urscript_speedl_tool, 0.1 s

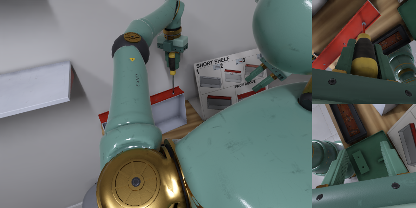R 343 428 580, -67 75 -3, -5 -1 100, 54. L 45 384 682, 1 100 -1, 84 -1 -54, 29. Base. Camera 1568, -5 66 75, 100 7 0

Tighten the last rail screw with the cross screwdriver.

speedl(in_tool([0.000, 0.000, 0.000, 0.00, 0.00, 0.00]), a=5) # right
rq_move(130) # right
speedl(in_tool([0.000, 0.007, 0.000, 0.02, 0.02, 2.16]), a=5) # left
rq_move(255) # left
set_base([0.000, 0.000, 0.00])
